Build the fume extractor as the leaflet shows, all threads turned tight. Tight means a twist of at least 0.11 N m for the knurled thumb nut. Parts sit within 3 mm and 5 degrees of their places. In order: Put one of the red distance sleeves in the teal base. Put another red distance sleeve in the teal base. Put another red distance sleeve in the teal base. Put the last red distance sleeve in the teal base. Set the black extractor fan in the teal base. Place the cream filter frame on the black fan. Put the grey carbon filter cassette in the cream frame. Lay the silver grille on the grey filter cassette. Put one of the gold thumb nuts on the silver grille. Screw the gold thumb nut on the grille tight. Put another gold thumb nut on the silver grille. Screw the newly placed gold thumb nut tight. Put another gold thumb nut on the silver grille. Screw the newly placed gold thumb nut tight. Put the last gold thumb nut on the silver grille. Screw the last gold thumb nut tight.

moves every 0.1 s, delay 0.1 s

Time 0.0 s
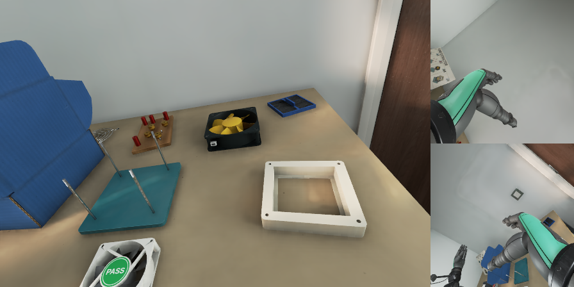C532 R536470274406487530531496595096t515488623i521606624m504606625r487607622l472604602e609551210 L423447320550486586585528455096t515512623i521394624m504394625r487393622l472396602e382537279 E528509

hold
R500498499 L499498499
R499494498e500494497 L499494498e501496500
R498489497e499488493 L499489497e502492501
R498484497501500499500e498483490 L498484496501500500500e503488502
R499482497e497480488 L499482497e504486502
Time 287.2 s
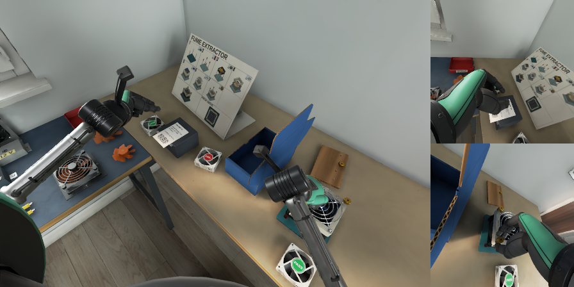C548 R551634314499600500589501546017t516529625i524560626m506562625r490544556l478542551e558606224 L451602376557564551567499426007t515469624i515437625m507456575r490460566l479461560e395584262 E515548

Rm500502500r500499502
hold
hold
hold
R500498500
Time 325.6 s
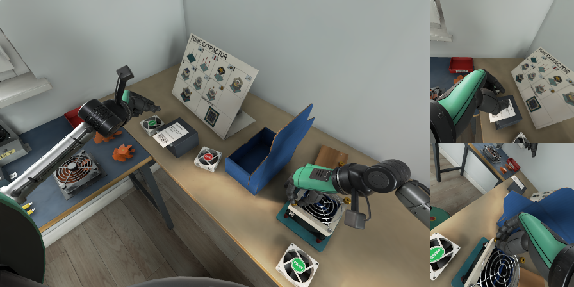C548 R551630313501600500414501550004t515537624i523556625m506556625r490541566l478539560e606581227 L451601376557564551567499426007t515469624i515437625m507456575r490460566l479461560e394584262 E515548

R499504502500437501500
R499507502499448501500
R499507501499491500500
R500505499499535500500
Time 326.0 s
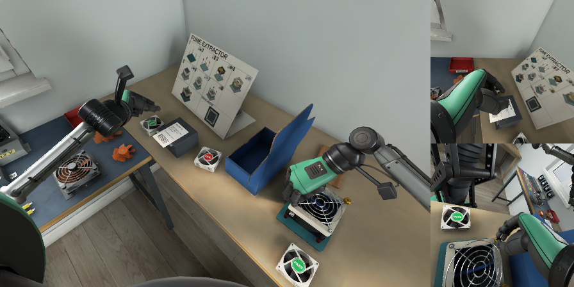C548 R552631313499600501405499470004t515537624i523556625m506556625r490541566l478539560e600580246 L451601376557564551567499426007t515469624i515437625m507456575r490460566l479461560e394584262 E515548

R502504497500559499500
R502504498500563500500m500502502
R502505499500563500500
R501505500499561500500e493514456
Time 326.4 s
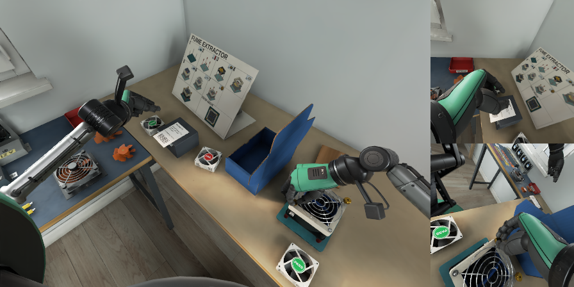C548 R551632314500600501405499532004t515537624i523556625m506557624r490541566l478539560e605581232 L451601376557564551567499426007t515469624i515437625m507456575r490460566l479461560e395584262 E515548

R501505500499561500500e477526461
R502505500499562500500m500499502e464533468
R503505500500563500500e453536477
R503504500500564500500
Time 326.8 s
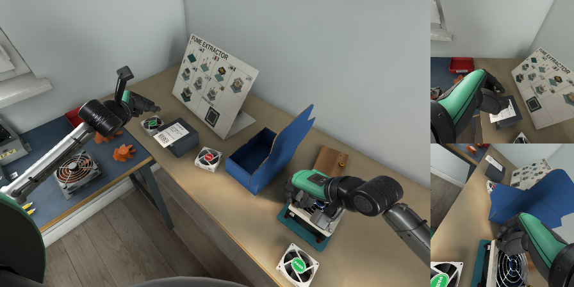C548 R551632313499600500461500592005t515537624i523556625m507559626r490541566l478539560e599590216 L451602376557564551567499426007t515469624i515437625m507456575r490460566l479461560e395584262 E515548

R501503500500565500500m500496499
R500503500499565499500m500495498
R499503500499565499500i500501500e440519526
R499503500499562499500i500502501m499494497e452509534
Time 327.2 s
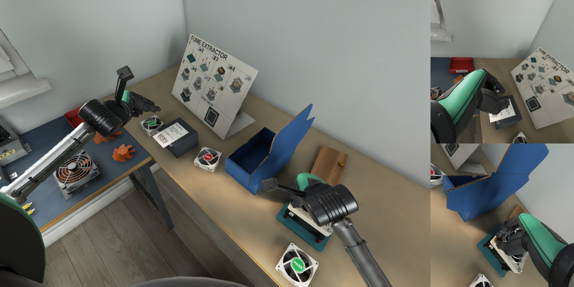C548 R551632314499600500547501588005t513537624i523555625m507559627r490541566l478539560e572603215 L451602376557564551567499426007t515469624i515437625m507456575r490460566l479461560e394584262 E515548

R500502500500542499500t502501500m499493497
R500502499500519499500t503501500
Ri501502501m499492496
Ri501502501
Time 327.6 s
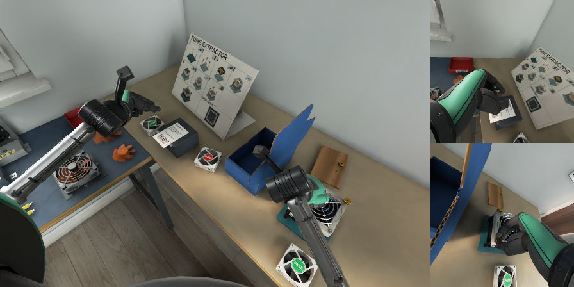C548 R551633314499600500588500547006t514536624i523556625m506559627r490541566l478539560e559606224 L451602376557564551567499426007t515469624i515437625m507456575r490460566l479461560e395584262 E515548

Rt502502500m500493496
R499498499m500493497
R500494498500498501500
R500493499500478501500i500501500
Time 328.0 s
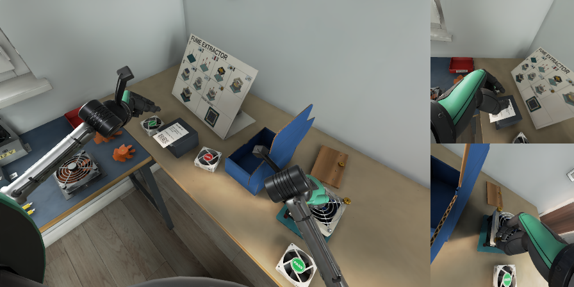C548 R551632314500600500588500547005t516537625i524557626m506558626r490541566l478539560e559606225 L451602376557564551567499426007t515469624i515437625m507456575r490460566l479461560e394584262 E515548

R500493499500455500500t500500499m500493496e547493478
R501496498501441500500t499499500i499499499m500502501e563485474
R502498498501438501500m500505502e567476477
R502498500501437501500
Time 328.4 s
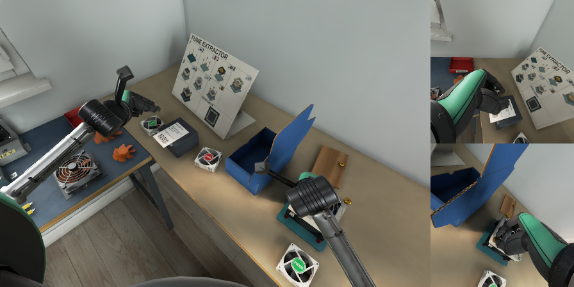C548 R551630313500600499553501585001t516538624i524557626m506551623r490541566l478539560e575603218 L451602376557564551567499426007t515469624i515437625m507456575r490460566l479461560e395584262 E515548

R501498500501437501500
R501499501500438501500
R501499501500440501500
R502498501500441502500e527473526
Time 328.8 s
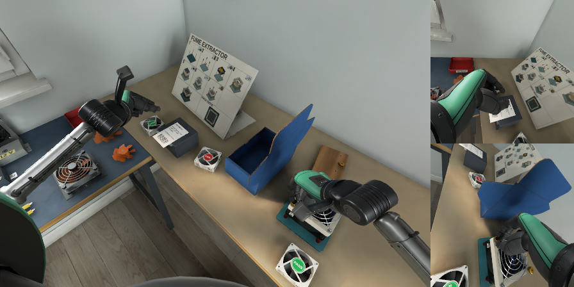C548 R551630312501600499467501595004t515537625i523556625m506556625r490541566l478539560e599589216 L451602376557564551567499426007t515469624i515437625m507456575r490460566l479461560e394584262 E515548

R502498501500441502500
R502498502500440502500
R501498502500438501500
R500500502500437501500
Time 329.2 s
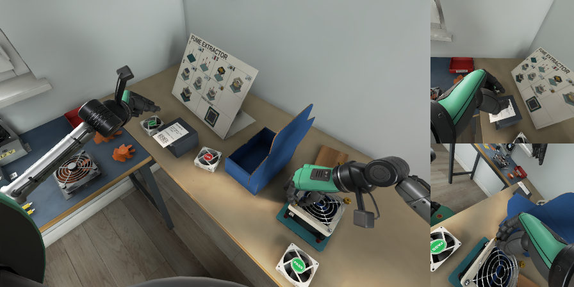C548 R552630312501600500408501539004t515537625i523556625m506556625r490541566l478539560e606581229 L451602376557564551567499426007t515469624i515437625m507456575r490460566l479461560e394584262 E515548

R499502502500437501500
R499505502499454501500
R499509501499479500500
R500510500499504500500
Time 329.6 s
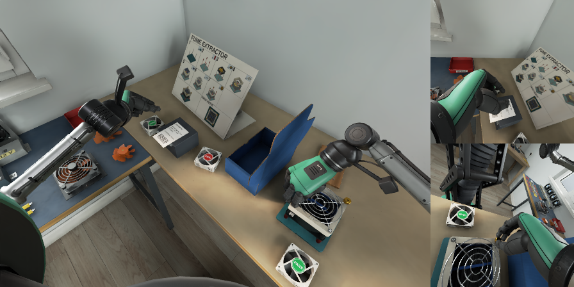C548 R552631313499600501408499460004t515537625i523556625m506556625r490541566l478539560e599580248 L451602376557564551567499426007t515469624i515437625m507456575r490460566l479461560e394584262 E515548

R501510499500521499500m501502502
R502511499500529499500
R502512499499532499500m501503503
R503514500498533500500t501502499m500504504
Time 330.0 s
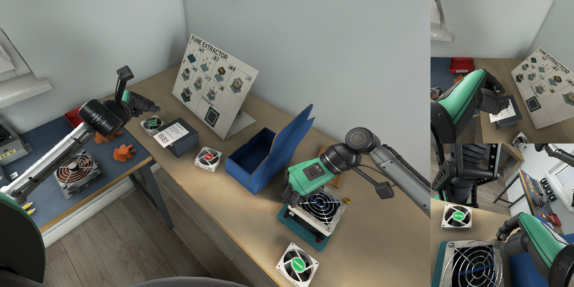C548 R551632314499600501403499478005t514536625i523556625m506554623r490541566l478539560e601581245 L451601376557564551567499426007t515469624i515437625m507456575r490460566l479461560e395584263 E515548

R503515499498533500500t502503499
R504515499499533499500m500505505
R504515499498533499500t503504499
R504516499498532500500t503504500m500506506
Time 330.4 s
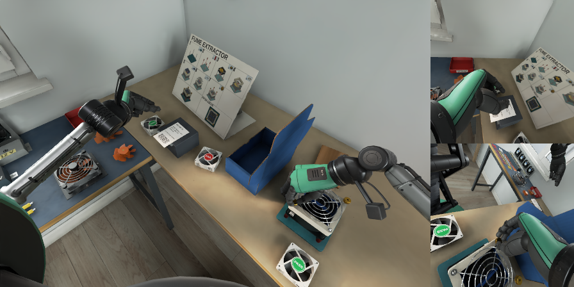C548 R551632314499600502402498522005t513535624i523556625m506554623r490541566l478539560e605582233 L451601376557564551567499426007t515469624i515437625m507456575r490460566l479461560e395584263 E515548

R504516499498532500500t503505500
R504516498498533500500t504505500m500507507
R504516498497533500500m500507507
R504516498497533500500t505504499m500508506
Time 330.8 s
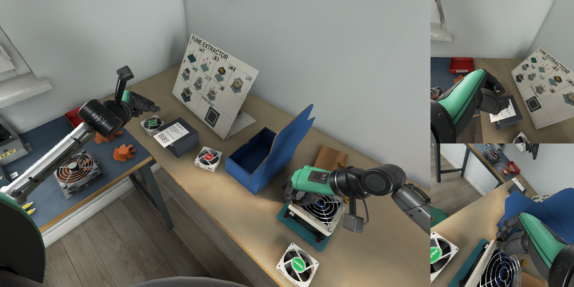C548 R551632314499600503421498562004t513537625i523556625m506554623r490541566l478539560e606582224 L451601376557564551567499426007t515469624i515437625m507456575r490460566l479461560e395584263 E515548

R504517498497532500500m500508506e486515481
R505511498497524500500m500509506
R505504497
R505498498497495500500m500509506
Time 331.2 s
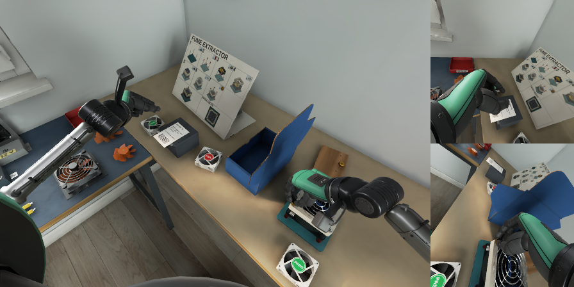C548 R551632314499600503452497588002t515539624i523556625m506555625r490541566l478539560e603586218 L451602376557564551567499426007t515469624i515437625m507456575r490460566l479461560e395584262 E515548

R504495499498480500500t499498500
R503495501499464500500t498497500
R502497502499451500500t498498500m500503501e506490530
R501498502500443500500m500495496
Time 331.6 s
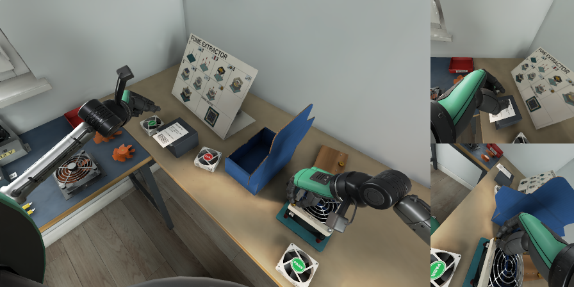C548 R551630312500600500431500573006t517538624i523556625m506563630r490541566l478539560e606582221 L451601376557564551567499426007t515469624i515437625m507456575r490460566l479461560e394584262 E515548

R499498502500439501500m500493495
R499500502500437501500
R500502502499437501500
R500505501499452500500
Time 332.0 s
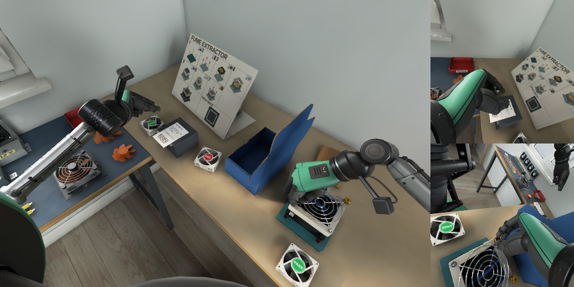C548 R552630313500600501400500498004t516538624i523556625m506557626r490541566l478539560e603581239 L451601376557564551567499426007t515469624i515437625m507456575r490460566l479461560e394584262 E515548

R500508500499476500500
R500510499500501500500
R501510499500519500500
R502511500500529499500
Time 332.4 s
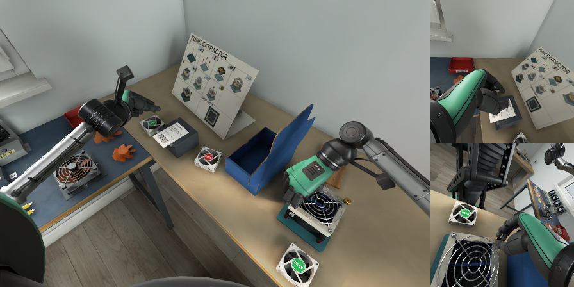C548 R552632313498600500409499458003t516538624i523556625m506555624r490541566l478539560e599580248 L451602376557564551567499426007t515469624i515437625m507456575r490460566l479461560e395584262 E515548

R502513500499532499500
R503514500499533499500t501500501m500503503
R503515500498533500500m500503504
R503515500498533500500t503501501
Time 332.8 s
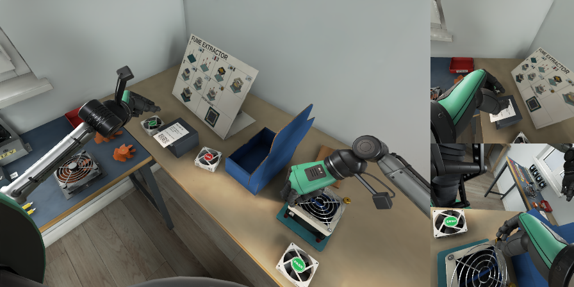C548 R551632314499600502400499498004t513537624i523556625m506555623r490541566l478539560e603582239 L451601376557564551567499426007t515469624i515437625m507456575r490460566l479461560e395584263 E515548

R503516499498533500500m500504504
R504517499498533499500t506500500m500504504
R504517499498533499500m500505505
R504516499498533500500t508500501
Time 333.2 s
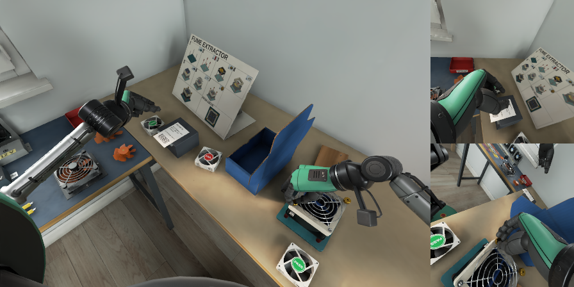C548 R551632314499600502409498542003t510538624i523556625m506555623r490541566l478539560e606582229 L451601376557564551567499426007t515469624i515437625m507456575r490460566l479461560e395584263 E515548

R505516498498532500500t509500501m500506506
R505517498498532500500t510499501
R505517498497533500500m500507506
R505517497497526500500t510499501
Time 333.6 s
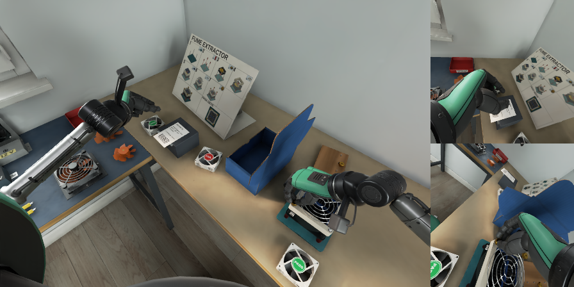C548 R551632314499600503436497576002t512538624i523556625m506554624r490541566l478539560e605583221 L451602376557564551567499426007t515469624i515437625m507456575r490460566l479461560e395584262 E515548

R505517497m500508505
Rt508499500m500508505
R506517497497502500500
Rm500508506
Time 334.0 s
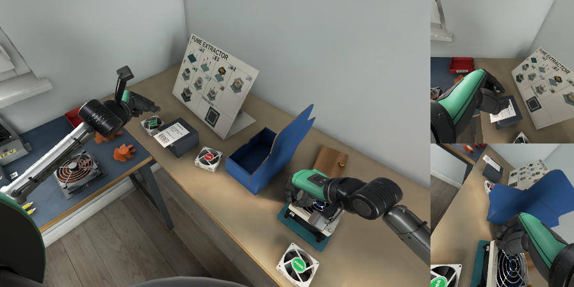C548 R551632314499600503454497589003t515538624i523556625m506555625r490541566l478539560e603586218 L451602376557564551567499426007t515469624i515437625m507456575r490460566l479461560e395584262 E515548

Rt504499500
R506512497t496500500
R506505496496501500500t493501500m499509506
R506498496495502500500m499509506
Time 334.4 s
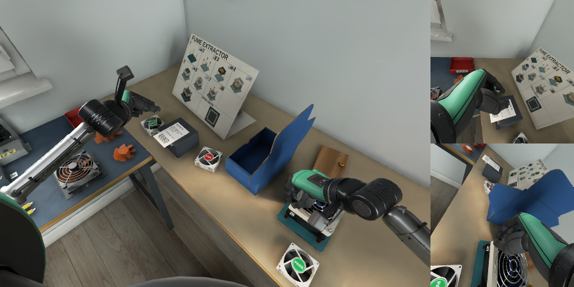C548 R551632314499600503454497589004t521537624i523556625m506555625r490541566l478539560e603586217 L451602376557564551567499426007t515469624i515437625m507456575r490460566l479461560e395584262 E515548

R506493498
R505492500
Rt499500500m500499499
Rm501494496
